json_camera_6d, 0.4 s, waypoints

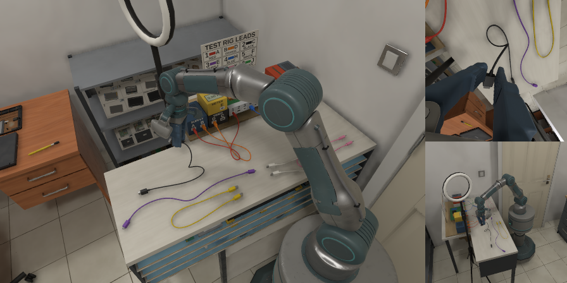R -128 4 971, -7 76 65, -27 61 -74, 18. Base. Camera 873, -6 -68 -73
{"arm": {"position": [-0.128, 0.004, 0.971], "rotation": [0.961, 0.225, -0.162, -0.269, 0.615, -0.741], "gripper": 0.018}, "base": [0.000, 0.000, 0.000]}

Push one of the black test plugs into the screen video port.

{"arm": {"position": [-0.044, -0.046, 0.997], "rotation": [0.841, 0.420, -0.341, -0.534, 0.545, -0.646], "gripper": 0.010}, "base": [0.000, 0.000, 0.000]}
